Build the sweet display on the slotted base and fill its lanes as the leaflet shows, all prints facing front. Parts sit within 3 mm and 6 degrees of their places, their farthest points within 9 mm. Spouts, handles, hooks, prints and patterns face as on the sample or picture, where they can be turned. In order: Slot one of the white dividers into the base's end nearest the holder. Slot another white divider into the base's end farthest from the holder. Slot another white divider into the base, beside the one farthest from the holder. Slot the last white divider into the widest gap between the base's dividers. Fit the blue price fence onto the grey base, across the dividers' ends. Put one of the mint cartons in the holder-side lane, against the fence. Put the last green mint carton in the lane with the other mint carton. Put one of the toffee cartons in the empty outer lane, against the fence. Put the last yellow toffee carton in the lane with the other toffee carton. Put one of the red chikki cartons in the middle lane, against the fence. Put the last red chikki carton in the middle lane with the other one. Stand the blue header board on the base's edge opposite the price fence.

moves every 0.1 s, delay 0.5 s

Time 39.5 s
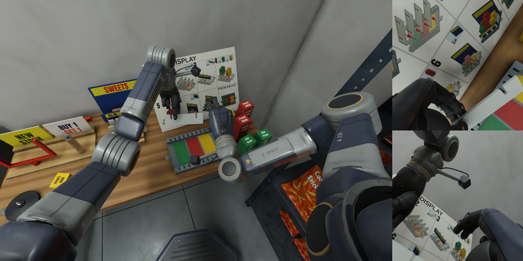C552 R512610355487550586493413550065t515507625i524587626m506586625r490541566l478539559e587571312 L478623364502585447501447415000t516461624i524446626m506447625r490457556l478458551e449592301

Rt500510500i500487500m500488500 L497509481513530495500
Rt500511500i500494500m500495500 L497509481512530494500
Rt500504500i500496500m500496500 L497509481511530492500e482523476
Rt500504500 L496509481510530491500
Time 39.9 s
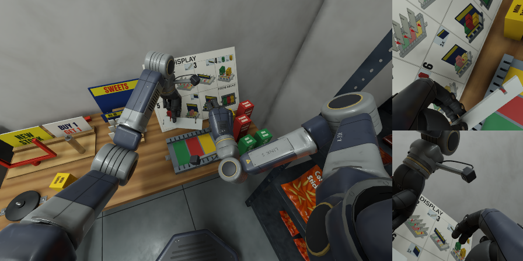C552 R512610355487550586493413550042t515518625i524575626m506574625r490541566l478539559e587571312 L477624360491590458480457412000t516461624i524446626m506447625r490457556l478458551e446599298

Rt500503499i500497499m500497499r500500499 L495510481510530490500
Rt500502500i500499500m500499500 L495511483508529489500
L495513484506526489500
Ri500501500m500501500 L497514489504519492500
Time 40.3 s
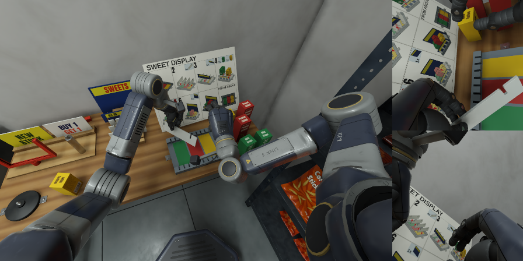C552 R512610355487550586493413550017t515530625i524562626m506562625r490541566l478539559e587571312 L476629353485597482438477425000t516461624i524446626m506447625r490457556l478458551e439613287

Rm500501500 L498513493502512495500
L499508496
hold
L500499499500500500500
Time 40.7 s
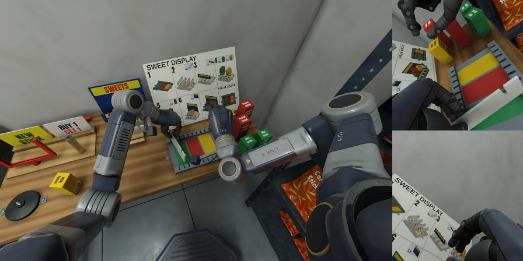C552 R512610355487550586493413550012t515533624i524560625m506560625r490541566l478539559e587571312 L475634346497600500409498458000t516461624i524446626m506446625r490457556l478458551e433621277

hold
hold
L499501500500499500500
L498502501
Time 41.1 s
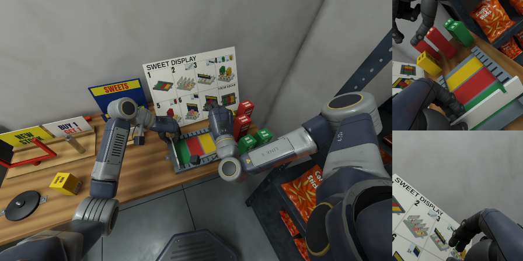C552 R512610355487550586493413550013t515532625i524561625m507561625r490541566l478539559e587571312 L474638344504600503404505472000t516461624i524446626m506446625r490457556l478458551e432623272

L499502500500499500500
L500502499
L500502499
L500502499
L500502499
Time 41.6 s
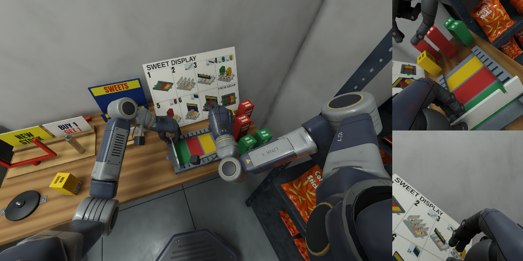C552 R512610355487550586493413550013t515532625i524561625m507561625r490541566l478539559e587571312 L474639344504600503404505472000t516461624i524446626m506446625r490457556l478458551e432623272

L500504499
L499505499
L499506499
L500507499
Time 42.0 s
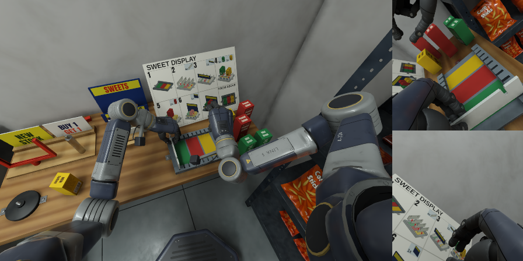C552 R512610355487550586493413550013t515532625i524561625m507561625r490541566l478539559e587571312 L474640345504600503404505471000t516461624i524446626m506446625r490457556l478458551e432624272

L500508499
hold
L500504498
hold
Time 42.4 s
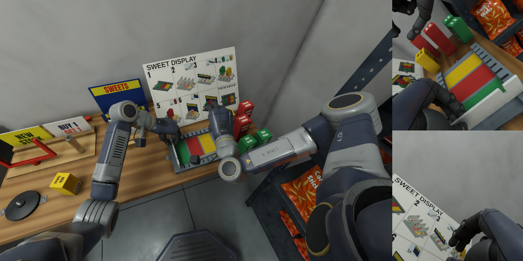C552 R512610355487550586493413550013t515532625i524561625m507561625r490541566l478539559e587571312 L474642345504600503404505471000t516461624i524446626m506446625r490457556l478458551e432624271

hold
L500506498
L500508498
L500508499
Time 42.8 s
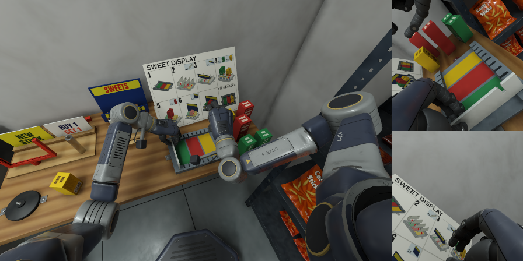C552 R512610355487550586493413550013t515532625i524561625m507561625r490541566l478539559e587571312 L474643345505600504404505471000t515461624i524446626m506446625r490457556l478458551e432625271

L499507499
hold
hold
hold
L500506498
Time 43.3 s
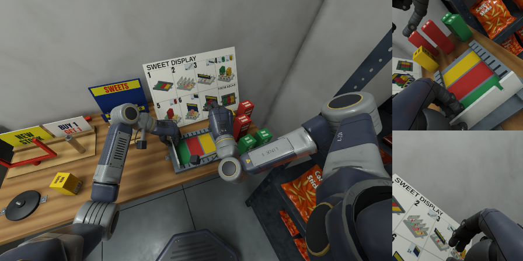C552 R512610355487550586493413550013t515532625i524561625m507561625r490541566l478539559e587571312 L474644345505600504404505471000t515461624i524446626m506447625r490457556l478458551e432625270

L500508498
L500508499
L500507499
hold
hold
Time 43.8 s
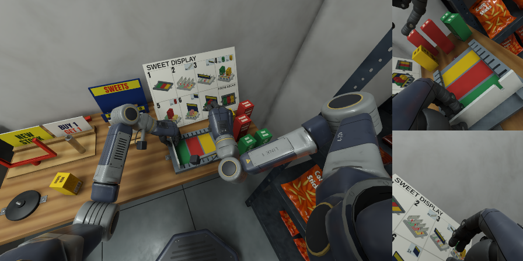C552 R512610355487550586493413550013t515532625i524561625m507561625r490541566l478539559e587571313 L474645345505600504404506471000t515461624i524446626m506446625r490457556l478458551e432625270

hold
L500506499
L500508499
L500508498
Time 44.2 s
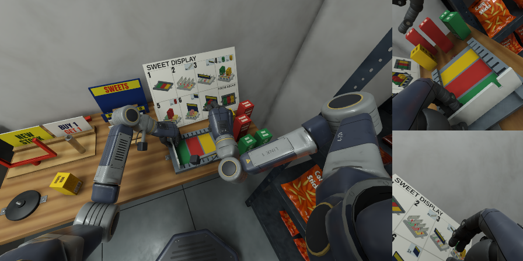C552 R512610355487550586493413550013t515532625i524561625m507561625r490541566l478539559e587571313 L474647345505600504404505471000t516461624i524446626m506446625r490457556l478458551e432625270

L500507498
hold
hold
hold
L500498499
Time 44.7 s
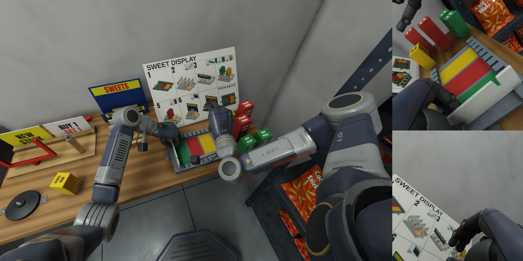C552 R512610355487550586493413550013t515532625i524561625m507561625r490541566l478539559e587571313 L474648345505600503404505471000t516461624i524446626m506447625r490457556l478458551e432625269

L500492498
L500488499t501490497i499507497
L500485499
L500490498
hold
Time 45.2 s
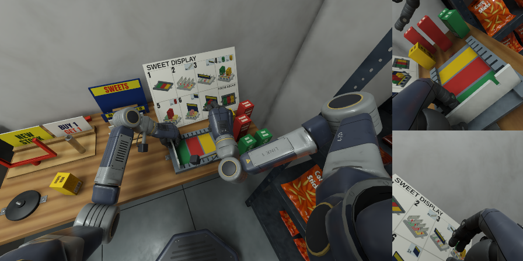C552 R512610355487550586493413550013t515532625i524561625m507561625r490541566l478539559e587571313 L474648345505600503404505471000t515461624i524446626m506446625r490457556l478458551e432626269

hold
Li498506498m500503499
L500499499
L500500499499500499500
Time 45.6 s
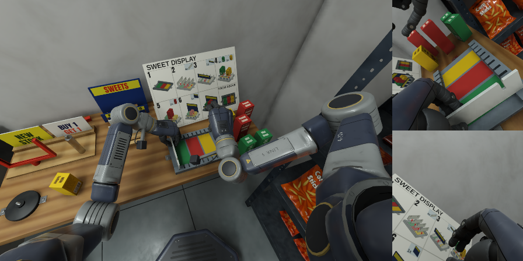C552 R512610355487550586493413550013t515532625i524561625m507561625r490541566l478539559e587571312 L474644344504600503404505471000t516461624i524447625m506447625r490457556l478458551e432625270

L500501500498500499500
L499503500497500499500
L499504500496500498500
L500504500497500498500
L500504500498500499500
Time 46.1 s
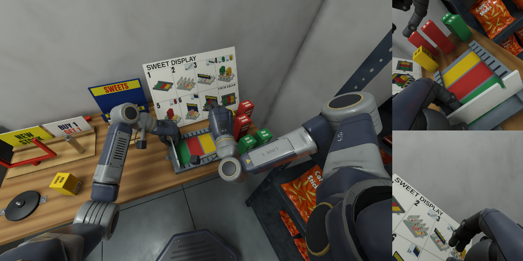C552 R512610355487550586493413550013t515532625i524561625m507561625r490541566l478539559e587571312 L474644344504600503404505471000t516461624i524446626m507446625r490457556l478458551e432625270

L499504500
L499505499499500500500
L500506499
R500500500 L500506500499500500500
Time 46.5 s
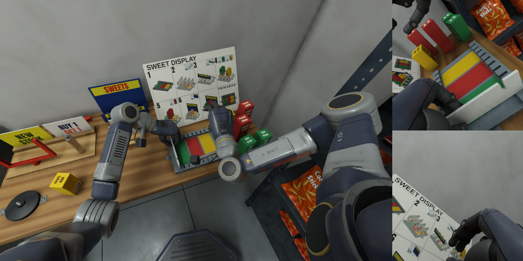C552 R512610355487550586493413550013t515532625i524561625m507561625r490541566l478539559e587571312 L474645345507600499405506471000t516461624i524446626m507446625r490457556l478458551e432624271

L500505500
hold
L500502499
hold
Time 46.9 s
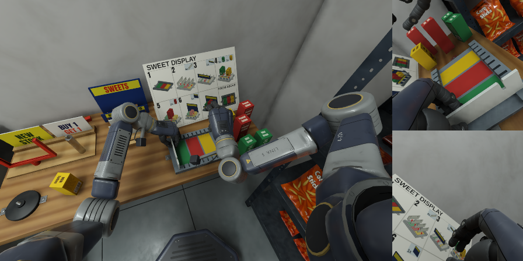C552 R512610355487550586493413550013t515532625i524561625m507561625r490541566l478539559e587571312 L474647345507600496405506471000t516461624i524446626m507446625r490457556l478458551e432624272

hold
L500501499t501495498i499503499m500502499
L500499499t499500500i500501500m500501500
Lt500501500i500498500m500498500
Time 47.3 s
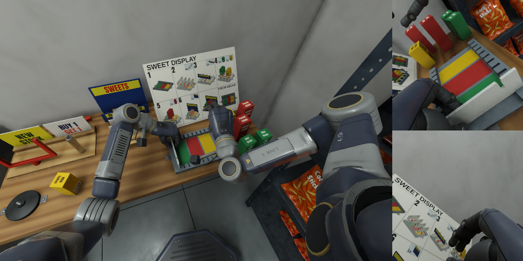C552 R512610356487550586493413550013t515532625i524561625m507561625r490541566l478539559e587571312 L474648345508600495405506470000t516461624i524447625m507446625r490457556l478458551e432624272

L500499498t500502500i500497500m500497500
L501495493500500499500t500503500i500496500m500496500
L503491488t500505500i500494500m500494500r500501502l500501501
L505489484501499499500t500503500r500503503l500502504
L505490482r500502506l500501503
L505492481500499499500r500501504l501501505
L505494480
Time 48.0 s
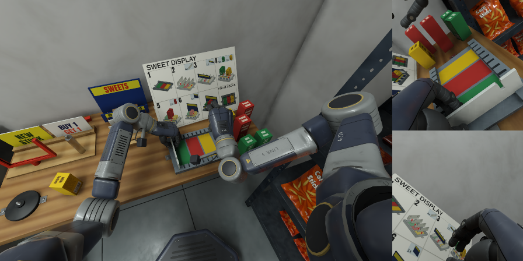C552 R512610355487550586493413550013t515532625i524561625m507561625r490541566l478539559e587571312 L474648344508600495405506470004t515464624i524444626m507444625r490457556l478458551e432624272

L505495481500499499500r500500502l501501504
L505496484r500500502l500500502
L503498491500500499500r500500502l500500502
Lr500500502
